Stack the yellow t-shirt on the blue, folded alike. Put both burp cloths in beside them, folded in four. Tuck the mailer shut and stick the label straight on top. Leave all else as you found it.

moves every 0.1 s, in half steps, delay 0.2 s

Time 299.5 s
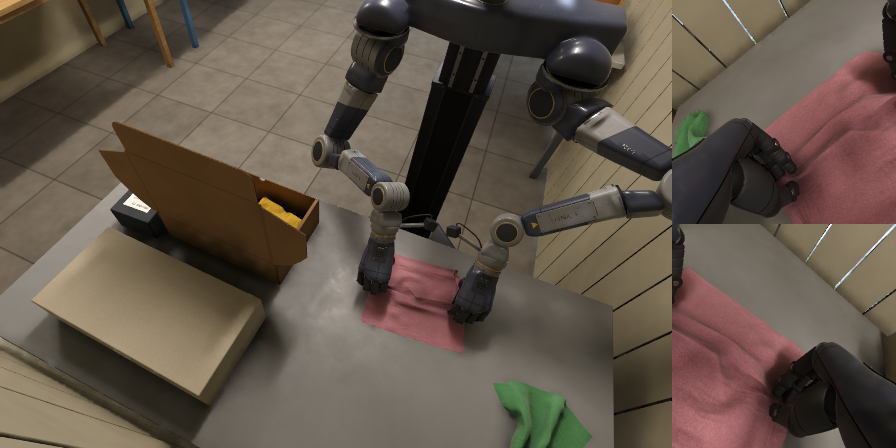C554 R537712352507600498474500404004t515536625i521554626m504555625r487555622l472557609e504687444 L581712337493600503540500592006t515467624i521447626m504445625r487449621l472446610e661618352

Rt499506499i500494498m500495500r500495500l501495500 L500504503t500498499m500502500
R500506503t499502499m500495500r500496500 Lt501483495i499507497m500504498
Rt500512496i499495498m500498498 Lt503469488i498514494m500509496
Rt502526490i498488495m501495497 Lt504460481i497519491m501511495
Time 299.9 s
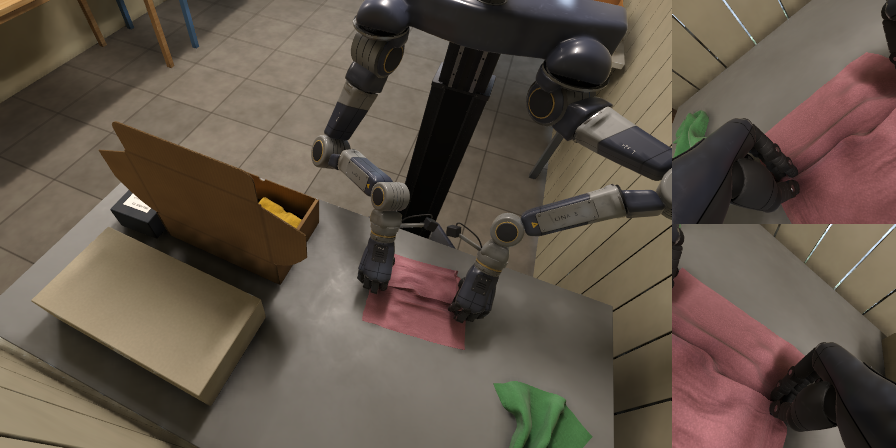C554 R537712352507600498474499404000t515537626i522550625m504550626r487549622l472550610e504687444 L581712337493600503540500592003t515467625i522451625m504446626r488453621l473451610e661618352

Rt504538482i498482492m501492495
Rt505539480i498479490m501490495 Li500522489
Rt505532482 L501504501t504463480m500510495
hold
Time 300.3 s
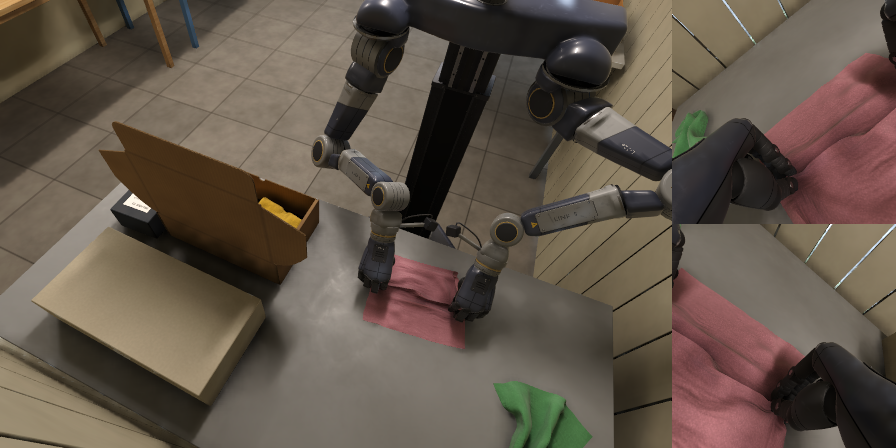C554 R537712352507600498474500404000t514546623i520551626m505549624r487547622l473549609e504687444 L581712337493600503539500592000t516463625i521450626m505448625r488453621l473451610e661618352

hold
R501506501 L501504501t504464481
hold
hold
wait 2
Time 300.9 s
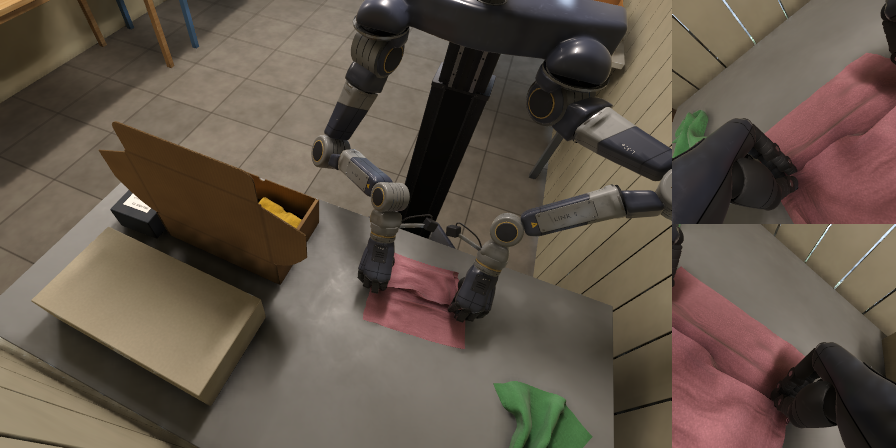C554 R537712352507600498474500404000t514546623i521551626m505548624r487547622l473549609e504687444 L581712337493600503540500592000t516462625i521449626m504448625r488453621l473451610e661618352

R500508503
hold
R501506501
hold
L501506501
hold
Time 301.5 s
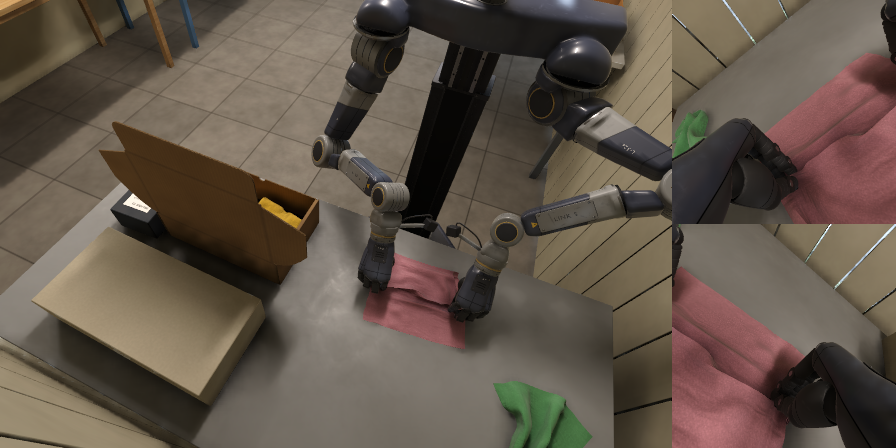C554 R537712352507600498474500404000t514546623i521551626m505548624r487547622l473549609e504687444 L581712337493600503540500592000t516462625i521449626m504448625r488453621l473451610e661618352

R500508503 L501504501
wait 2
R500486503 L503484500
R500466503 L503464500
R500452503 L501454499
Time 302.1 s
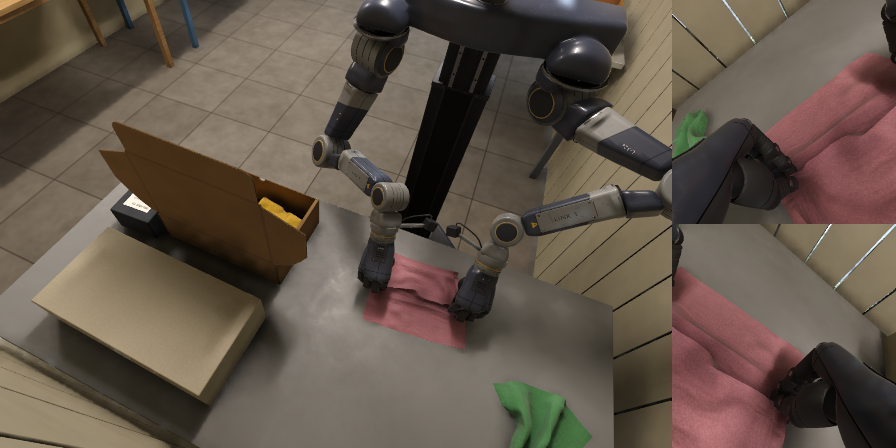C554 R537712352507600498474500404000t514546623i521551626m505548624r487547622l473549609e504687444 L582712337493600503540500592000t516462625i521449626m504448625r488453621l473451610e662617352

R502448504 L501452501e499452504
R499450501499502501500 L499452499497500500500e499454504
R497454497496502502500t503515494i499489495m499497498r500504500l500502500 L495454493496502502500e502462507
R498456496493504502500l500504500 L495454490495502503500e505468510
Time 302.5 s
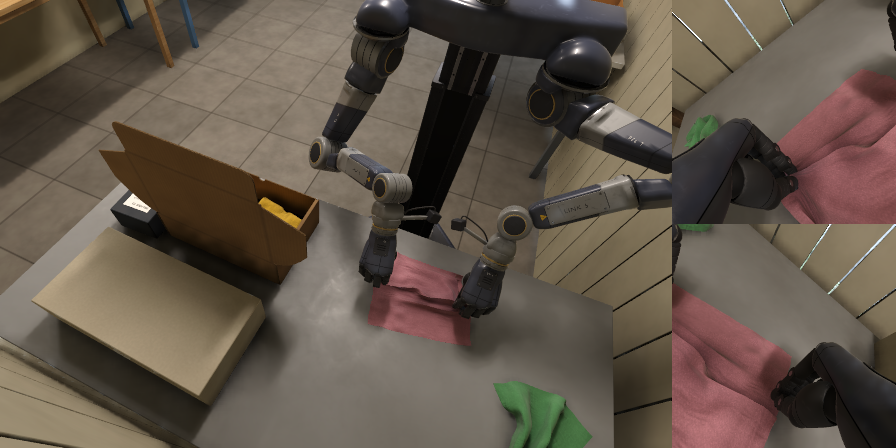C554 R537702352507600498473500404000t514547623i521551626m505549625r487547622l473549609e502684438 L582702337493600502539500592000t516462624i521449626m504448625r488453621l473451610e662608354

R498454496493504502500t503516493m500496498 L497454492492502503500e513482512
R497454497493504502500t503514494m500496498 L497454492492502503500e522496514
R497456497493504502500t502509496i499491497m500498499 L497456492495502503500e525502514
R497456497492504503500t501503498i499495498m500499499 L497456492495502503500e525506514
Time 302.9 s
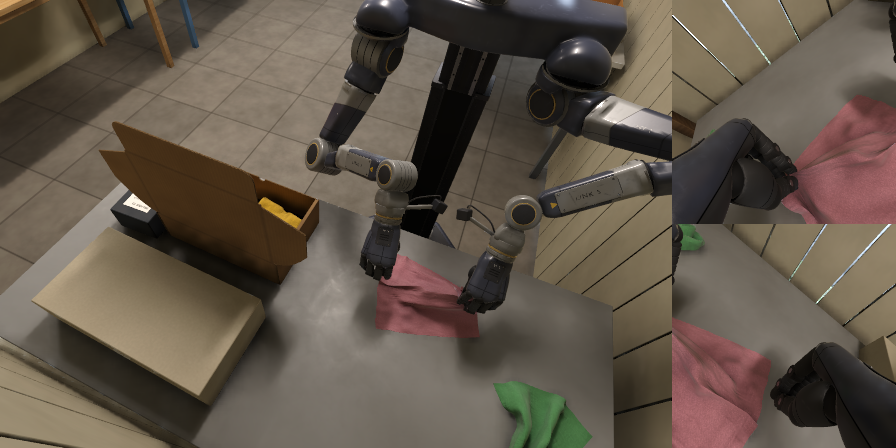C554 R537691351505600492470494405000t514547623i522552626m504549625r487551622l473553609e500681433 L581690334491600497541506591000t516462624i521449626m504448625r488453621l473451610e666603357

R496454496492504503500t500497500i499498499m500501500 L495454493493502502500e523508513
R498454496493504502500 L497454492492504503500e524510516
R498458496496502502500t500500499i500497499 L497458492e521510513
R499474499496502502500 L496474496497500503500
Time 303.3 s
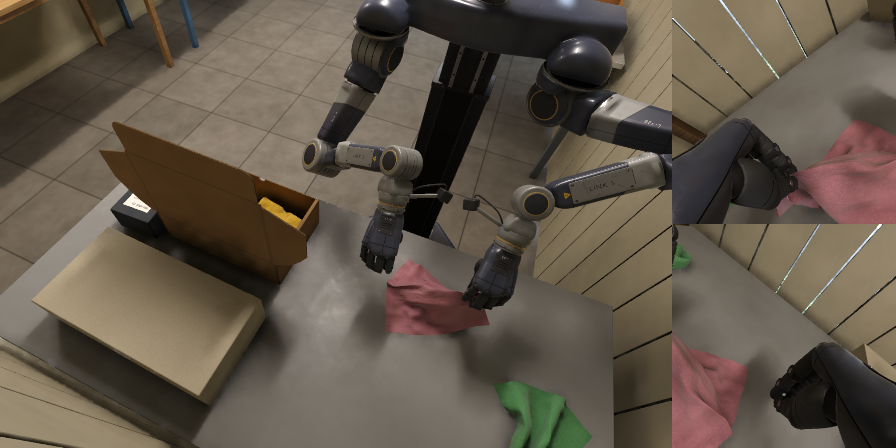C554 R536682349503599487468489406000t514544623i522553626m504550625r487551622l473553609e498678428 L580682332489599493542511590000t516462624i521449626m504448625r488453621l473451610e671604360

hold
hold
L500500503
hold
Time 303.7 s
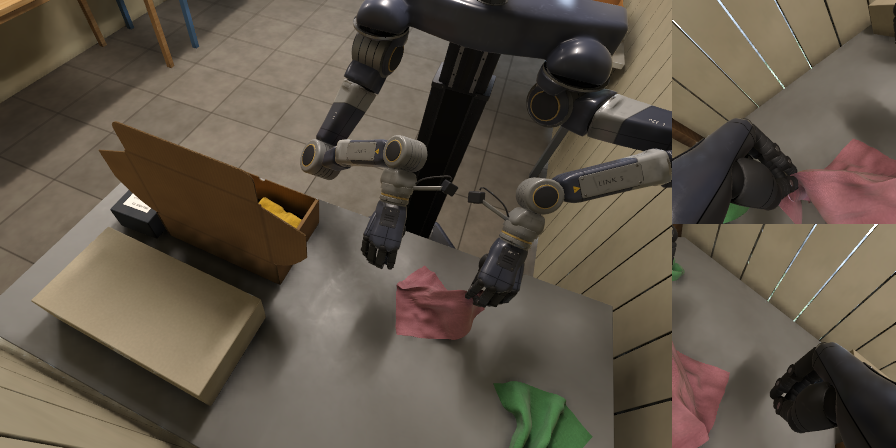C554 R536677349502599485467486407000t514544622i523552626m504550625r487551622l473553609e498676426 L580677330488599491542513590000t516462624i521449626m504448625r488453621l473451610e672605361

hold
hold
hold
hold
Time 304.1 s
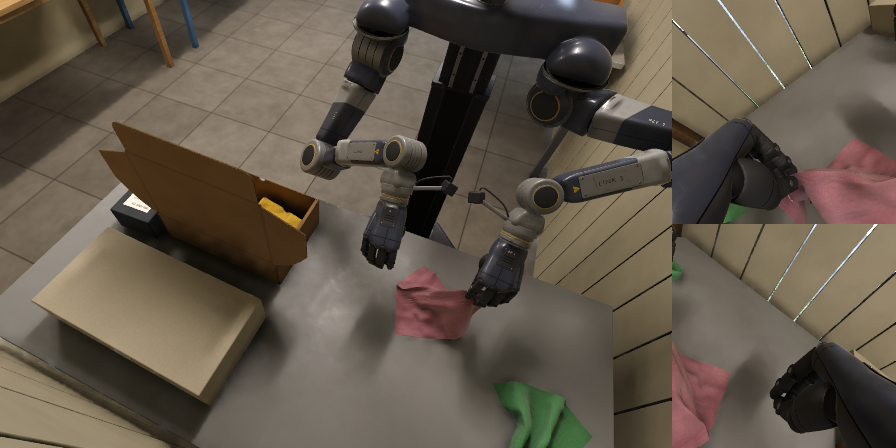C554 R536677349502599485467486407000t514544622i523552626m504550625r487551622l473553609e498676426 L580677330488599491542513590000t516462624i521449626m504448625r488453621l473451610e673605361

Rm500499500
hold
hold
Rt500501500
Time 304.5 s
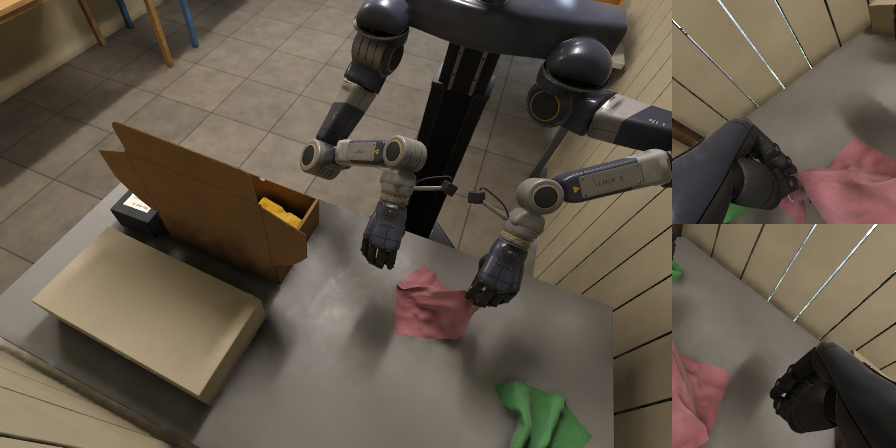C554 R536677349502599485467486407000t514544622i523552626m504549625r487551622l473553609e498676426 L580677330488599491542513590000t516462624i521449626m504448625r488453621l473451610e673605361

hold
R501502501t499500500i499499500m500501500r500501500l500501500 L501502501
R509514502503498500500t500492501i500506501m500509501r500508501l499507501 L507512501501502499500
R517524502504498501500t500480501i500517501m499516501r500514501l499516501 L516520501503502497500
R520528502504498501500t500475501i500519500m500525501r500517500l500520500 L518524500503500497500
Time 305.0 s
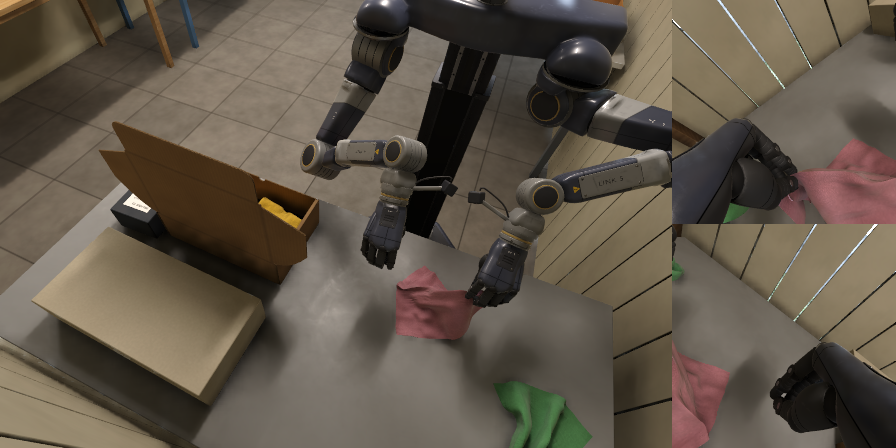C554 R537679349502599486467487406000t514542623i522553626m503551625r487553622l472555610e499677426 L580679330488599492543513589000t516462624i521449626m504448625r488453621l473451610e673606361

R520528502504498501500i499516500m501517500r500517499l501515499 L517524499504500498500
R518526500506498500500t500491500i499510499m501510500l501510499 L516524501504500498500
R518526500506498500500 L516524501503500497500e506504503
R520528502504498501500 L517524499503500497500
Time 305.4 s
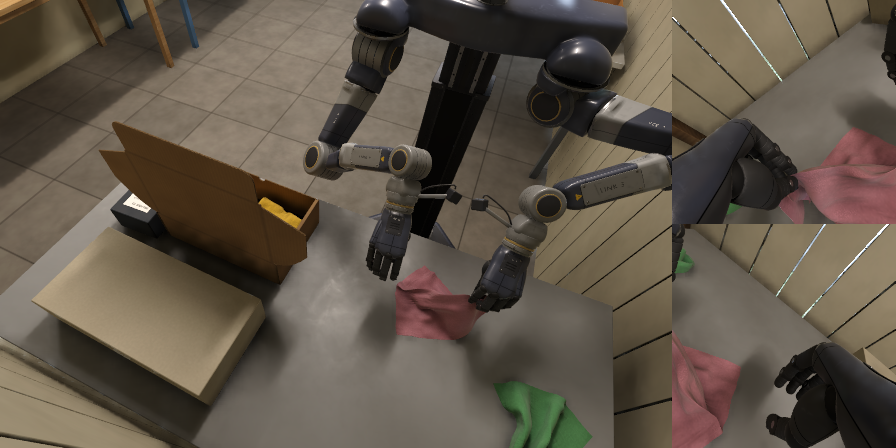C554 R541684349501599489468490406039t514519624i522573627m504574626r487572622l472575610e501678426 L584684330490599494543510590000t516462624i521449626m504448625r488453621l473451610e675608363

R519528503504498501500t501501500i499500499 L516524501504500498500
R517526502504500501500e504500496 L514522502
R518528500504500501500e504498493 L511520502504502498500
R521528500506500500500 L510518501504502498500
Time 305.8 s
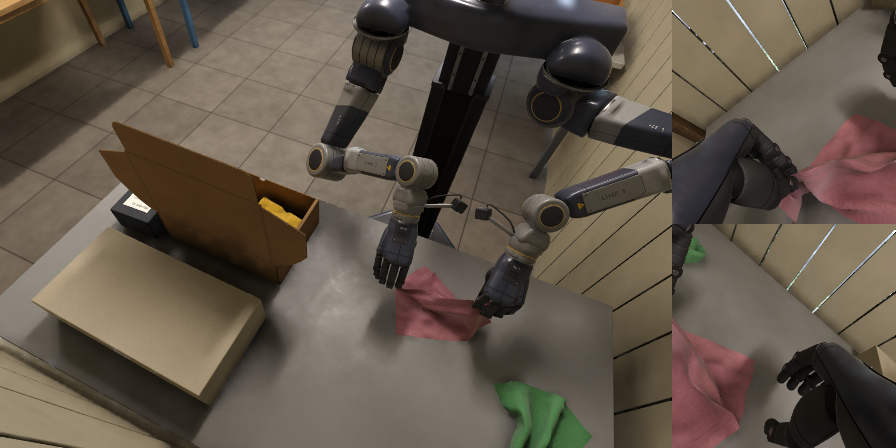C554 R545691349501600493470494405043t515518624i521575625m504575626r487576622l473578609e503678426 L588689330491600497544507590000t516462624i521449626m504448625r488453621l473451610e677610364

R520528502506502500500 L510518501504500498500
R518526500 L510520501504500498500
R518526500503502500500 L510520504504502498500
R520528502506502500500 L510518504504502498500
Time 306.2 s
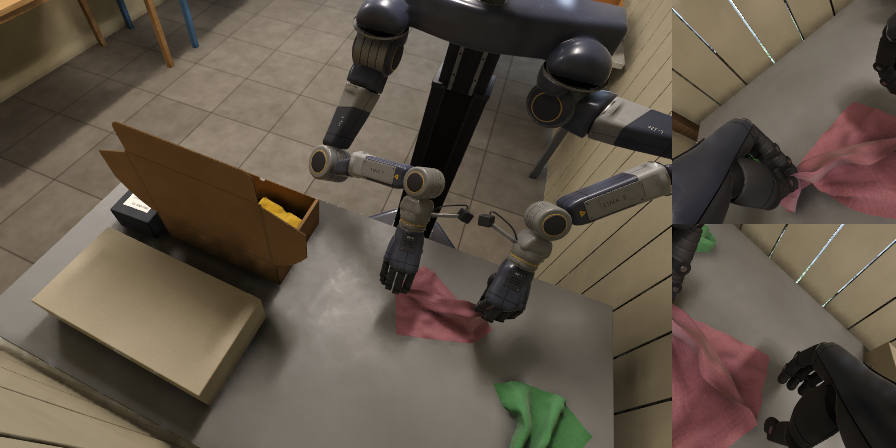C554 R550698348500600497469497405042t515518624i521575625m504576626r487576622l473578609e505679425 L591694329492600501544503590000t516462624i521449626m504448625r488453621l473451610e678611364

R517524502504500501500 L509516502503500500500
R509512502 L504508501503500500500
R500502503500500500500
hold
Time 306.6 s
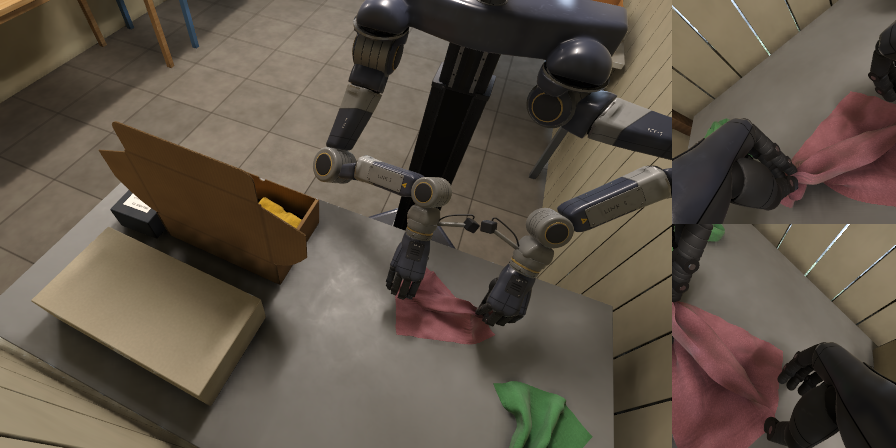C554 R554703348500600500468500405042t515518624i521575625m504576626r487576622l473578609e507679424 L593698330492600504545500589000t516462624i521449626m504448625r488453621l473451610e678612365

hold
hold
hold
R500500503
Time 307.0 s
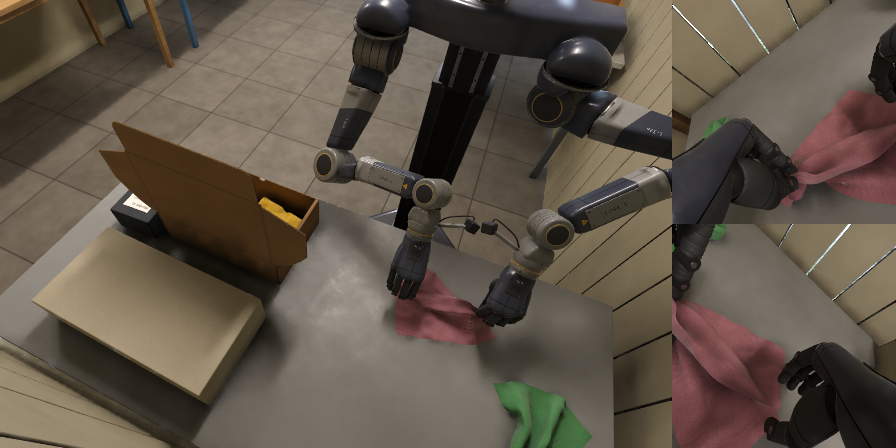C554 R553703348500600500468500405042t515518624i521575625m504576626r487576622l473578609e507679424 L593698330493600504545500589000t516462624i521449626m504448625r488453621l473451610e678612364

hold
R500500503 L497500503
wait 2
R501510501500502500500 L499498501
R503520500
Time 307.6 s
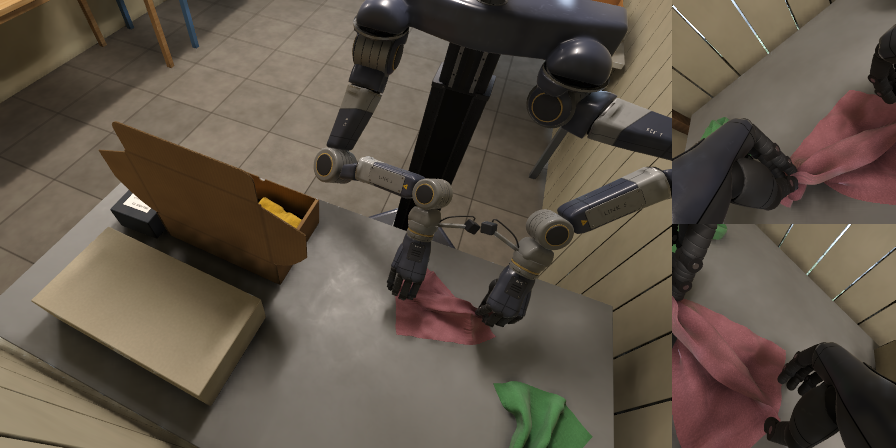C554 R554703348500600500468500405042t515518624i521575625m504576626r487576622l473578609e507679424 L592698330493600504545500589000t516462624i521449626m504448625r488453621l473451610e678612364

R504522498500502500500
R504522498500504500500
R506522500499504499500
R504520498
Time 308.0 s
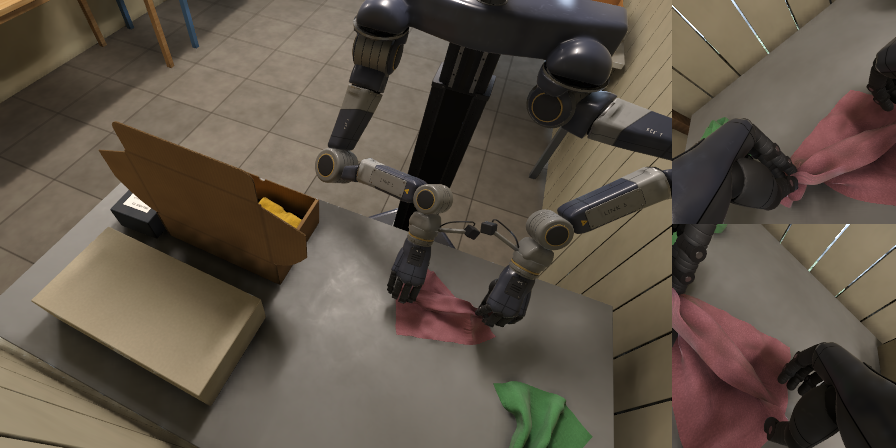C554 R555708348500600501466500406042t515518624i521575625m504576626r487576622l473578609e509680425 L592698330493600504545500589000t516462624i521449626m504448625r488453621l473451610e678612364

R501512501500502500500
hold
hold
hold
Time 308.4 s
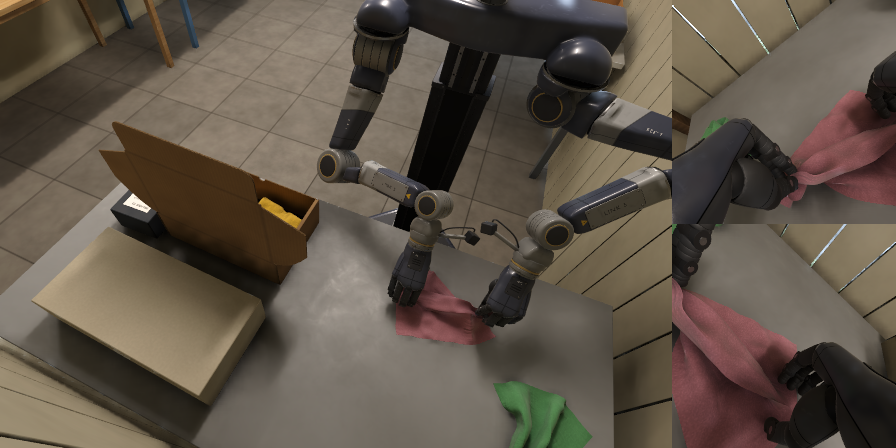C554 R555711348500600500465500406042t515518624i521575625m504576626r487576622l473578609e510681425 L592698330493600504545500589000t516462624i521449626m504448625r488453621l473451610e678612364

hold
hold
R500496500
hold
R499498501
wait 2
R499500501
R499504501
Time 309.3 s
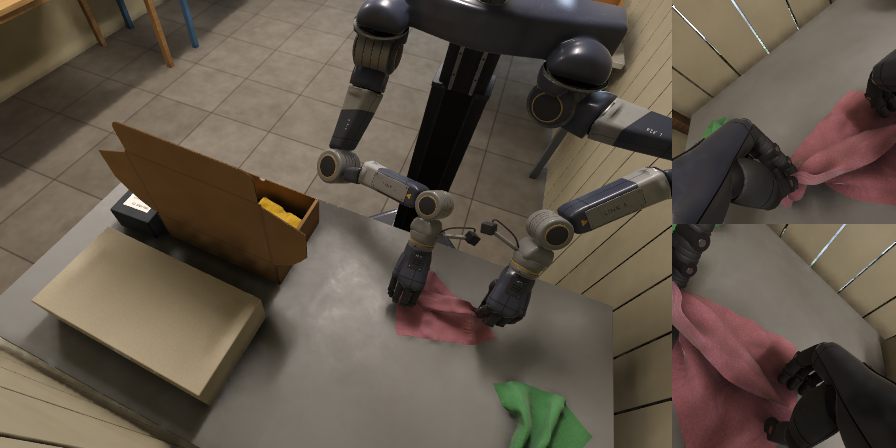C554 R555711347500600500465500406042t515518624i521575625m504576626r487576622l473578609e510681425 L592698330493600504545500589000t516462624i521449626m504448625r488453621l473451610e678612364

R500510503
R500510503
R499508504
hold
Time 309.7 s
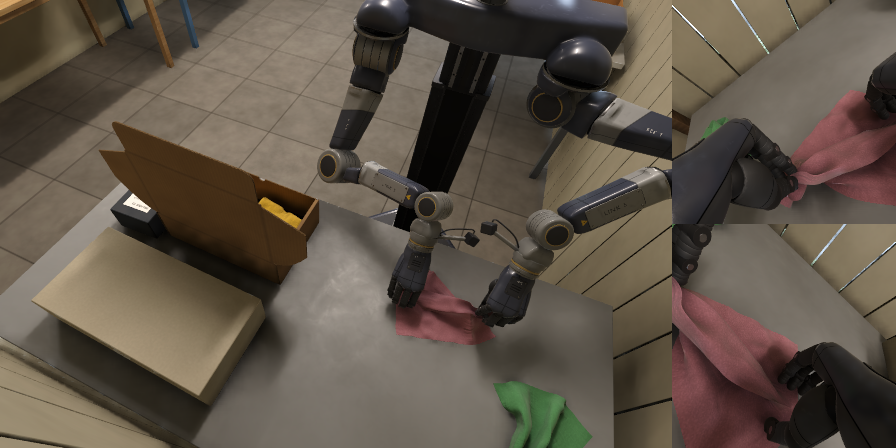C554 R555712347500600500465500406042t515518624i521575625m504575625r487576622l473578609e510681426 L592698330493600504545500589000t516462624i521449626m504448625r488453621l473451610e678612364

R499506504
hold
hold
Rt500500501
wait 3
Rt500504500i500497500m500496500r500496500l500497500
R499504504t500505500i500496500m500495500r500495500
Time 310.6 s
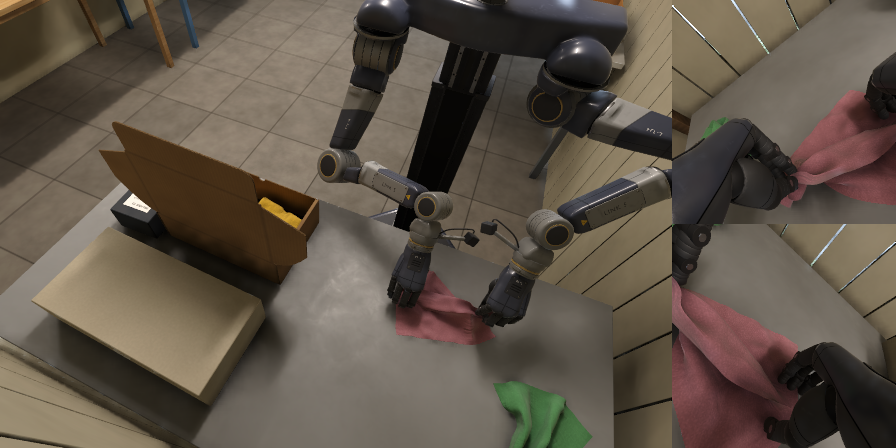C554 R555712347500600500465500406041t515519625i521575625m504575625r487576622l473578609e510681426 L592698330493600504545500589000t516462624i521449626m504448625r488453621l473451610e678612364

Rt500506500m500495500r500495500l500496500
Ri500496500m500495500r500495500l500496500
Rt500505499i500496500m500495500r500495500l500496500
Rt500506499m500495500r500495500l500496500
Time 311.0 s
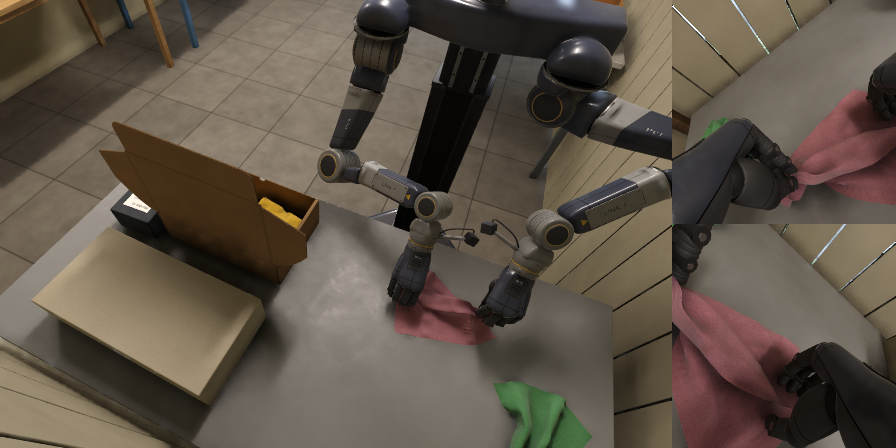C554 R555712347500600500465500406031t515523625i521570625m504568625r487569622l473573609e510681426 L592698330493600504545500589000t516462624i521449626m504448625r488453621l473451610e678612364

R499504501t500505500i500496500m500495500r500495500l500495500
Rm500496500r500495500l500495500
R500506503t500503500i500496500m500496500r500495500l500495500
Rt500505500i500496500m500495500r500495500l500494500
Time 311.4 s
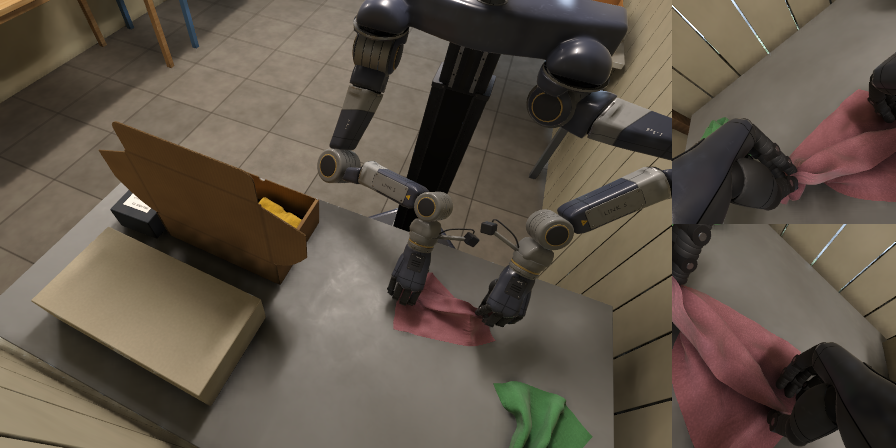C554 R555712347500600500465500406022t515528624i521566625m504563625r487563622l472567610e510681426 L592698330493600504545500589000t516462624i521449626m504448625r488453621l473451610e678612364

R497506503r500495500l500494500
Rt501505500i500496500m500495500r500495500l500494500
Rt500505500i500496500m500495500r500495500l500494500
Rt500505500i500496500m500495500r500495500l500494500
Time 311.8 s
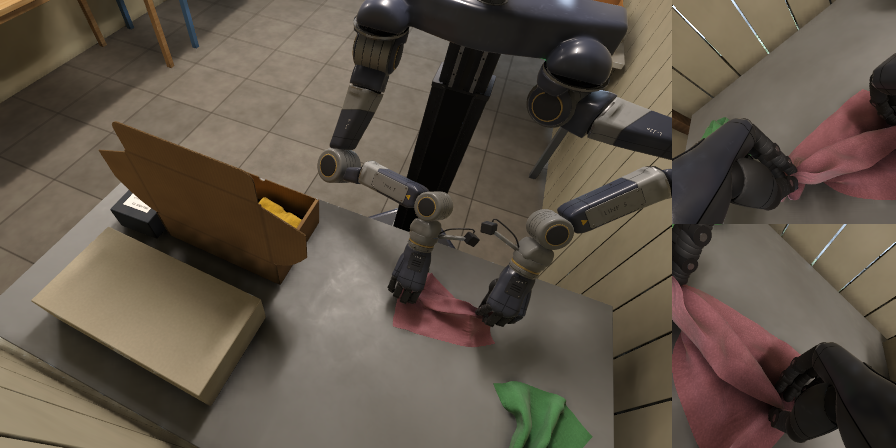C554 R555712347500600500465500406012t515532625i521561625m504556625r487556622l472559610e510681426 L592698330493600504545500589000t516462624i521449626m504448625r488453621l473451610e678612364

R499504501t500506500i500496500m500495500r501494500l500494500
Rt500506500i500496500m500495500r501494500l501494500
Rt501506500i500496500m500495500l501495499
Rt501507500i500495500m500495500
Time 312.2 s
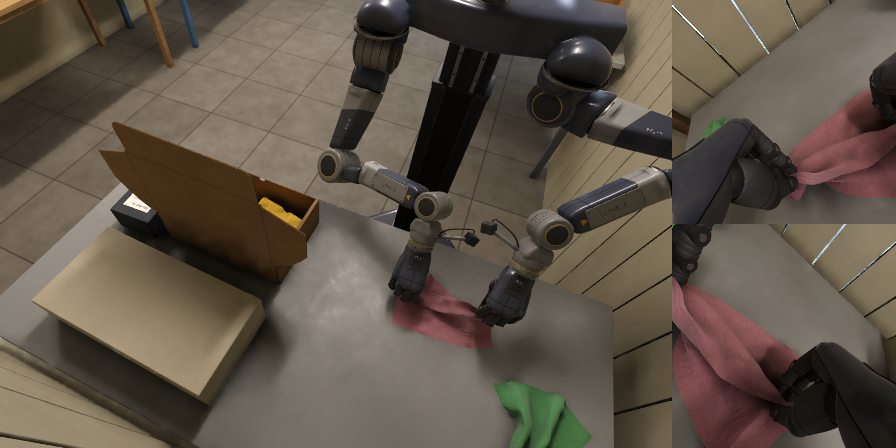C554 R555712347500600500465500406002t514536625i521556625m504551625r488549622l472552610e510681426 L592698330493600504545500589000t516462624i521449626m504448625r488453621l473451610e678612364

Rt501508499i500495500
Rt501503499i500494499
Ri500493499m500498499
Rt501513496i500494498m501496498
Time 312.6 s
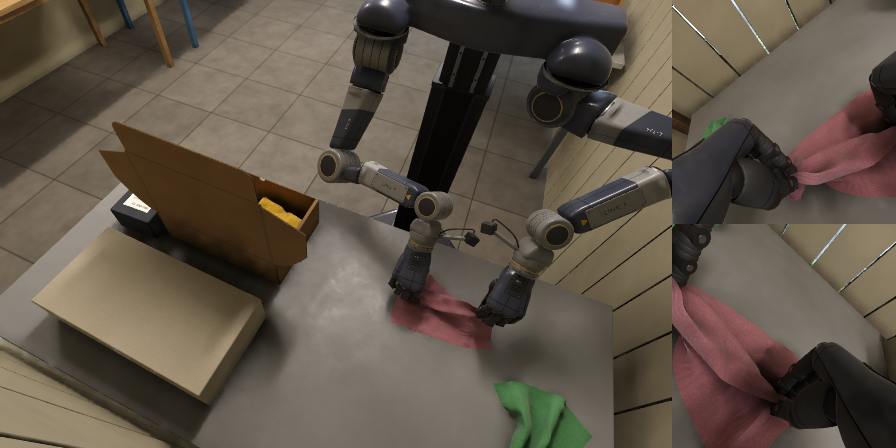C554 R555712347500600500465500406000t515537626i521553626m504549626r488547622l473549609e510681425 L592698330493600504545500589000t516462624i521449626m504448625r488453621l473451610e678612364

Rt503527490i499488495m501493496
Rt505539481i498483491m501489494
Rt505542478i498481490m501488493
hold
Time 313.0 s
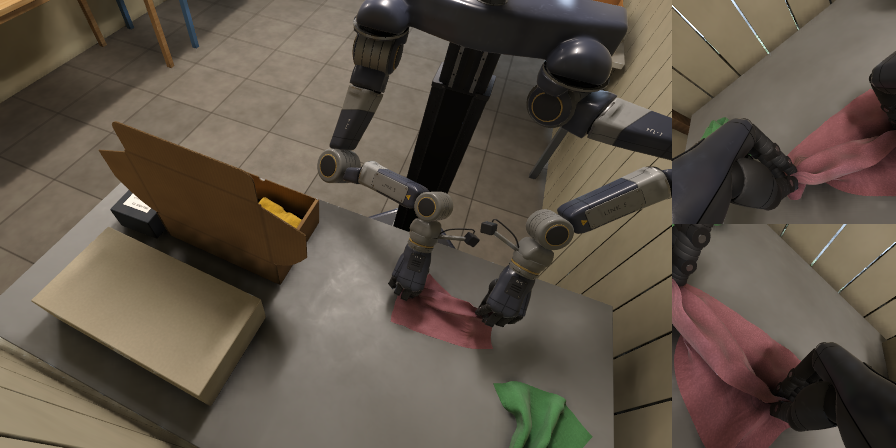C554 R555712347500600500465500406000t515538625i522551626m506549626r488547622l473549609e510681425 L592698330493600504545500589000t516462624i521449626m504448625r488453621l473451610e678612364

Ri497481490
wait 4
R499506504
hold
hold
hold
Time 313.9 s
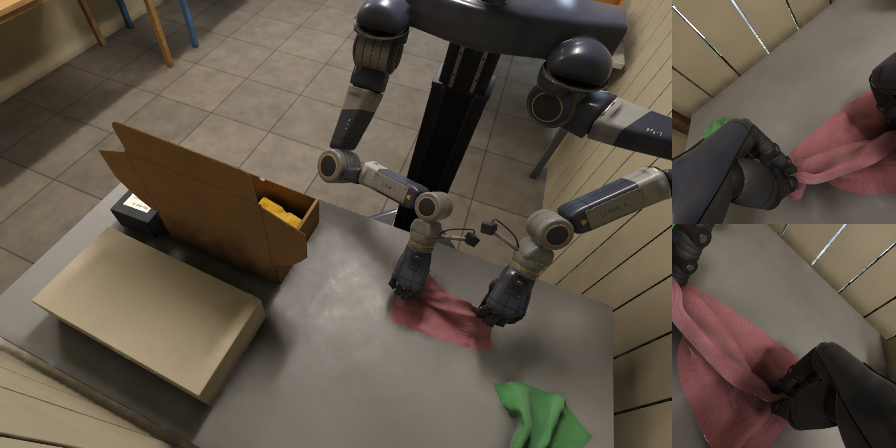C554 R555712347500600500465500406000t514539625i521551626m504549626r488547622l473549609e510681426 L592698330493600504545500589000t516462624i521449626m504448625r488453621l473451610e678612364

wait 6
R496492504500498497500
R495482506498496496500
R495476506498496496500
R496476507498496496500
R497484506
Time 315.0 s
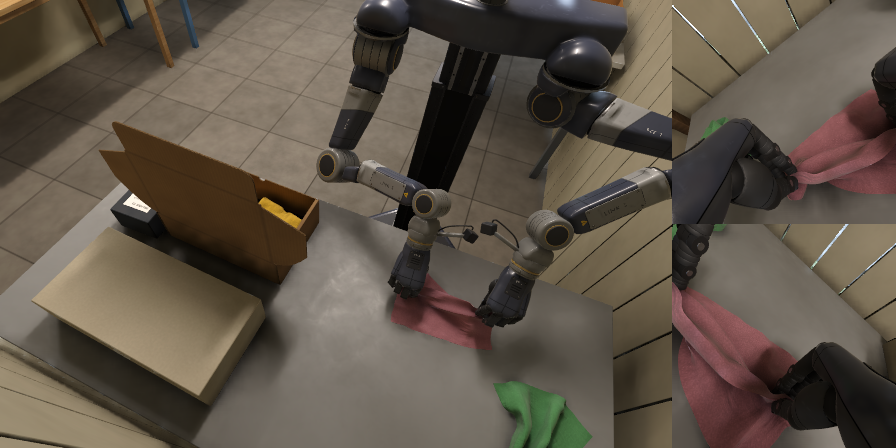C554 R555708348503600499467500406000t514540625i521551626m504549626r488547622l473549609e509681427 L592698329493600504545500589000t516462624i521449626m504448625r488453621l473451610e678612364

hold
hold
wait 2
R499498501 Le507514504
Le515536511
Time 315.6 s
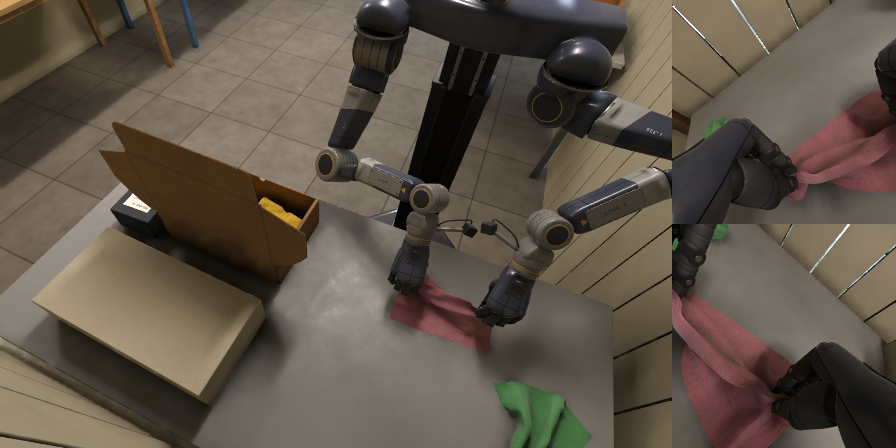C554 R555707348503600499468500405000t514540625i521551626m504549626r488547622l473549609e508681427 L592698329493600504545500589000t516462624i521449626m504448625r488453621l473451610e678612364

Le516550515
Le518558519
Le515556519
R497486500500500497500 L499490501500502500500
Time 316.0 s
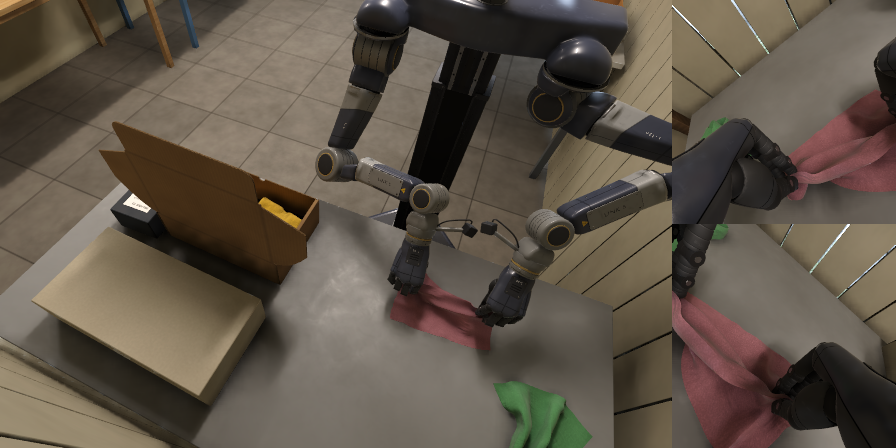C554 R555707348503600499468500405000t514540625i521551626m504549626r488547622l473549609e508681427 L592698330493600504545500589000t516462624i521449626m504448625r488453621l473451610e682622368

R494470500498498496500 L499478501
R493462499498498496500 L496472502499504501500
R493460499498500496500 L496472502
R494460500498498496500 L499472501501504501500
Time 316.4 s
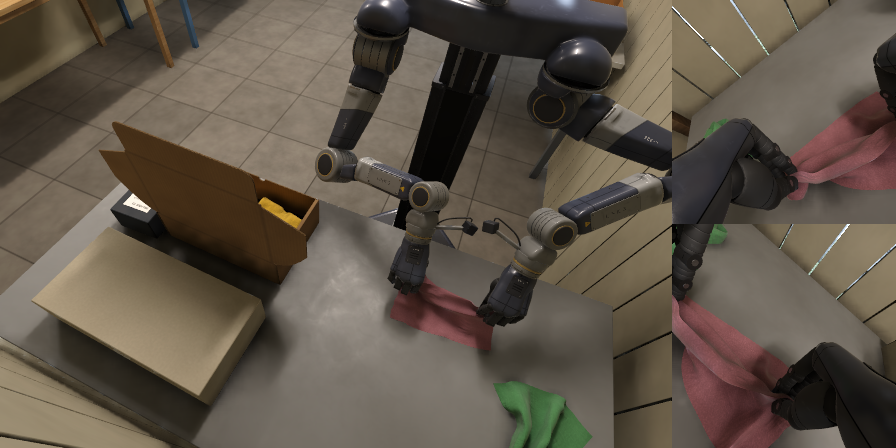C554 R554702347506600498469500405000t514540625i521551626m504549626r488547622l473549609e508680426 L592694329492600504547500588000t516462624i521449626m504448625r488453621l473451610e683623369

R494460500498498496500 L499472501501504501500
R492462500498500496500e489484485 L497472500
R492462500498500496500 L496472502500502503500
R489462501497498497500 L492472500499502501500
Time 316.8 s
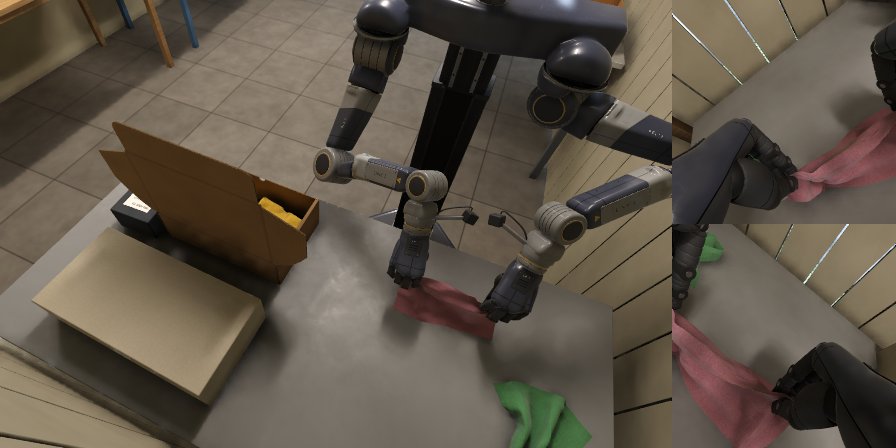C554 R553694347509600497469500405000t514540625i521551625m504549626r488547622l473549609e506678423 L592689329491600505549500587000t516462624i521449626m504448625r488453621l473451610e683618370

R486464498494498500500 L487474499496502502500
R483466498496500502500 L484474499495500503500
R483466498496500502500 L484474499495500503500
R481464497493500502500 L483474498496500502500
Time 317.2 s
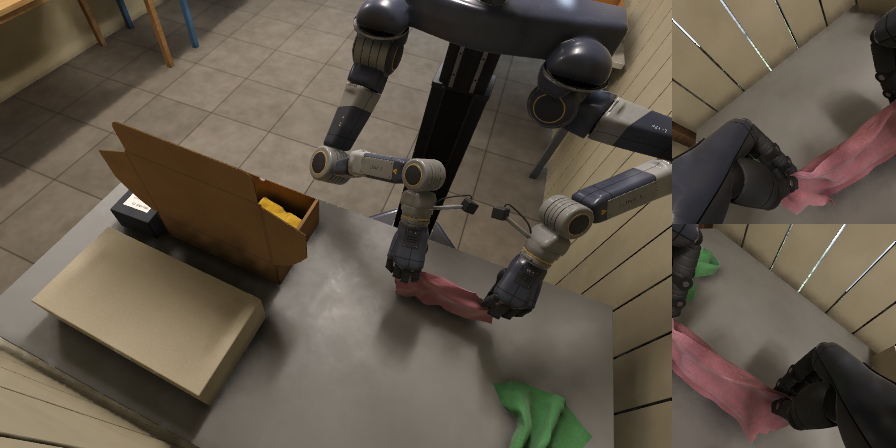C554 R550686346510599495470498405000t514540625i521551625m504549626r488547622l473549609e504676421 L590683328490599503550503587000t516462624i521449626m504448625r488453621l473451610e683616369

R480466498 L483474498496500502500
R482468500496500502500 L484474499495500503500
R483466498493500502500 L484474499495500503500
R489476501 L489482501e497510495
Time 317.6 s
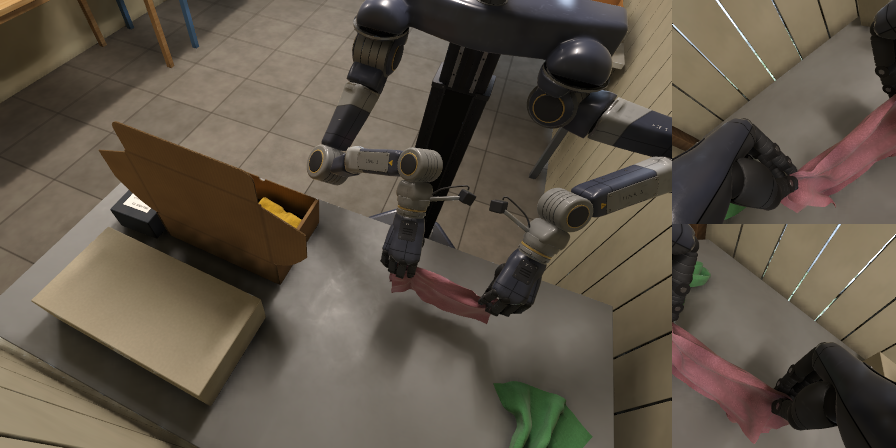C554 R546678345508599491470494405000t514540625i521551625m504549626r488547622l473549609e502674419 L586677327487599499549507587000t516462624i521449626m504448625r488453621l473451610e682615368

L496492502499500501500e499512499
R499498501
hold
hold
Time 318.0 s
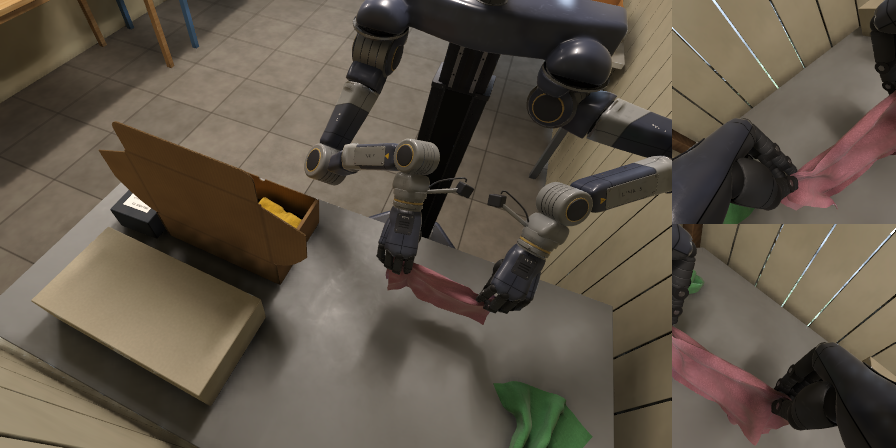C554 R544675344508599489470492405000t514540625i521551625m504549626r488547622l473549609e501673418 L584675327486599498549509587000t516462624i521449626m504448625r488453621l473451610e681616368

hold
hold
hold
hold
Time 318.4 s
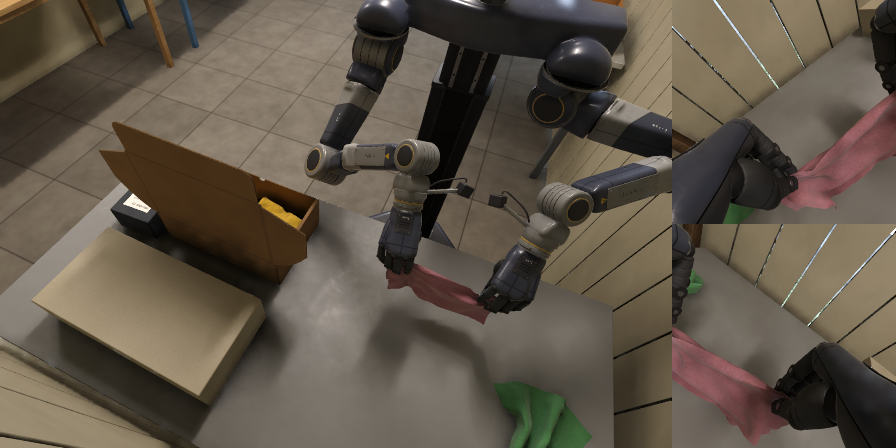C554 R544675344508599489470492405000t514540625i521551625m504549626r488547622l473549609e502673418 L585675327486599498549509587000t516462624i521449626m504448625r488453621l473451610e682616368

hold
hold
hold
hold
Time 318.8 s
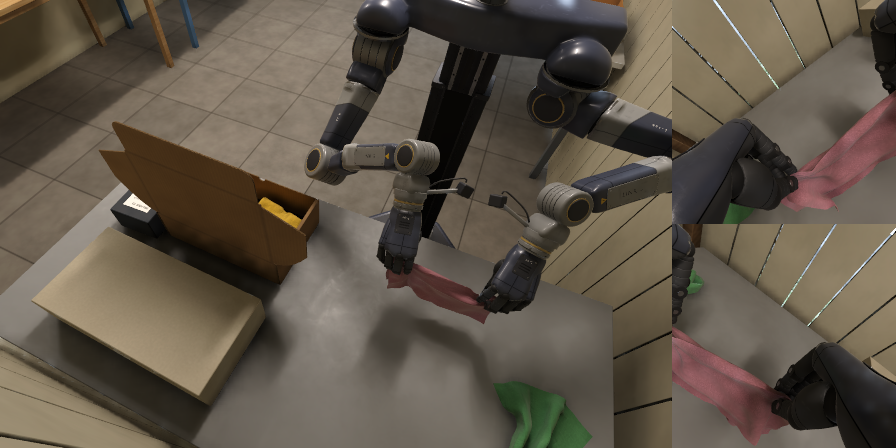C554 R544675344508599489470492405000t514540625i521551625m504549626r488547622l473549609e502673418 L585675327486599498549509587000t516462624i521449626m504448625r488453621l473451610e682616368

hold
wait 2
R494508492497502503500 L494508492497500500500
R488516481496502504500 L489516479494498500500
R486518477496502502500 L487518475
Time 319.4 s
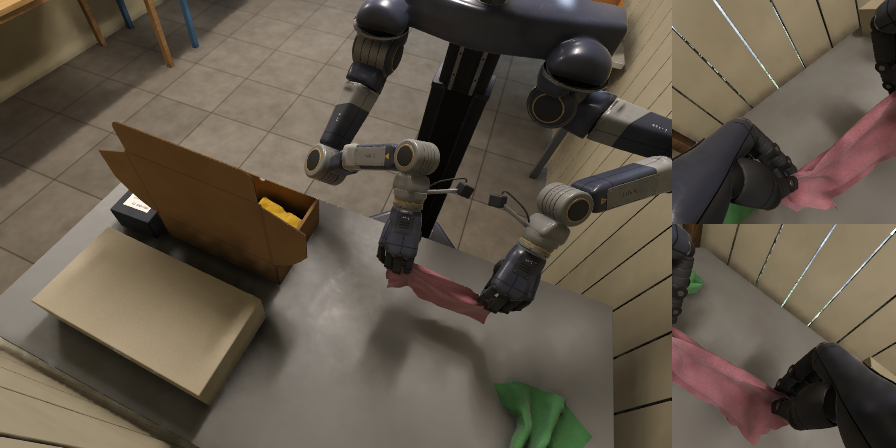C554 R544676343507599488469491405000t514540625i521551625m504549626r488547622l473549609e502673419 L584676326486599497549510586000t516462624i521449626m504448625r488453621l473451610e681617367

R487518475496502502500 L487518475497498500500
R486518477495502503500e493498502 L487516475494498500500
R488518481495500503500e493500505 L489518479493498502500
R494522492493500505500e499510516 L494524492493500502500
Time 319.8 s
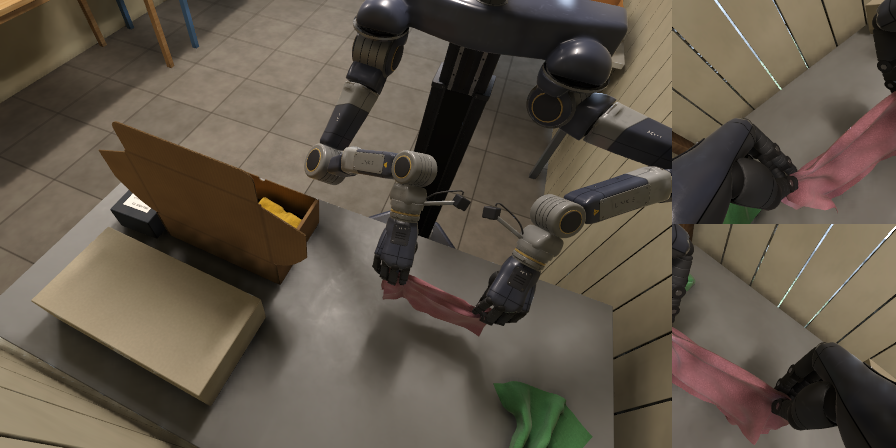C554 R541680337504599485468487406000t514540625i521551625m504549626r488547622l473549609e501673420 L581680320486599493548512587000t516462624i521449626m504448625r488453621l473451610e678621364

R500530503492500503500 L500530503492500503500
R502532510490500502500 L503532508490500505500
R503532511490500502500 L503532511492500503500
R505528515492500503500 L505528515493500505500e508534518
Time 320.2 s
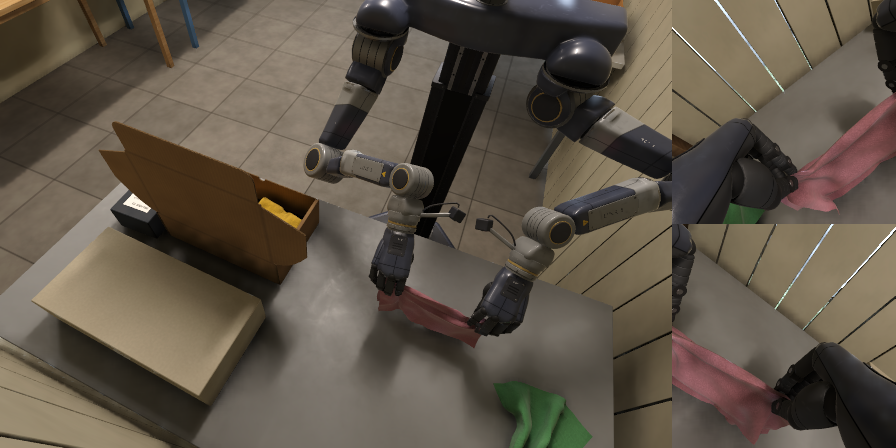C554 R540685336502598481469482407000t514540625i521551625m504549626r488547622l473549609e501677425 L581686318484598489547518586000t516462624i521449626m504448625r488453621l473451610e678630366

R505524521493502502500 L508524521493500505500e513534525
R508522524493500502500 L508522524495500503500
R508522524493500502500 L508520524495500503500
R508520524493500502500 L508520524495500503500
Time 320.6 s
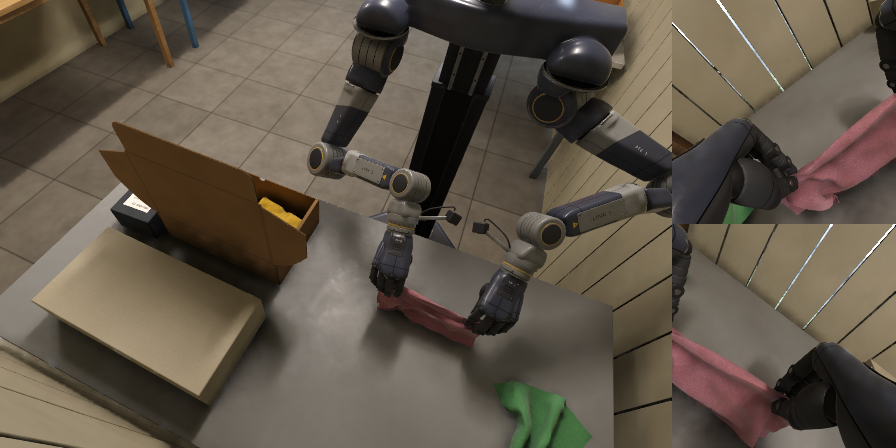C554 R542692339501597475469476408000t514540625i521551625m504549626r488547622l473549609e504682433 L582692321481597483547524585000t516462624i521449626m504448625r488453621l473451610e681638371

R508522524495500503500 L508520524495500503500
R508522524495500503500 L508520524493500502500
R508520524493500502500t506539479e513516539 L510522525493500502500
R510520528493500502500 L510520528495500503500
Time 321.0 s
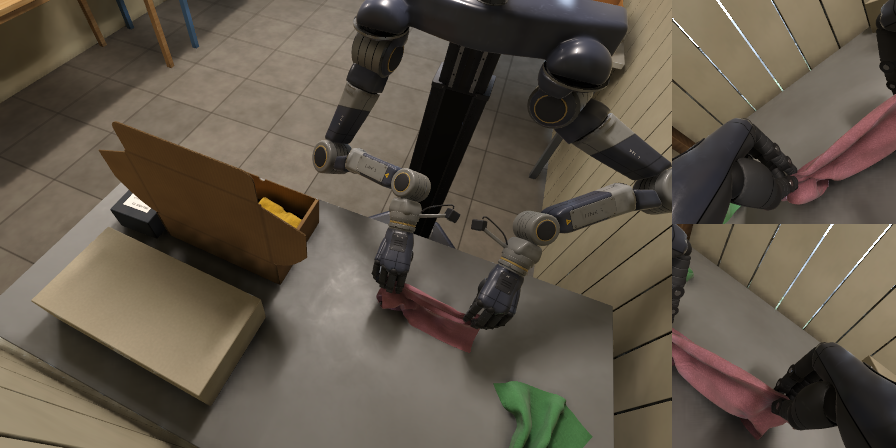C554 R544697344499595470469471409000t514540625i521551625m504549626r488547622l473549609e507687441 L584697326479595479546529584000t516462624i521449626m504449625r488453621l473451610e684647379

R510520531493500502500 L512518529495500503500
R512518532493500502500 L513518530495500503500
R512518532495500503500 L513518530495500503500
R510516528496500502500e548514557 L512516529495500503500
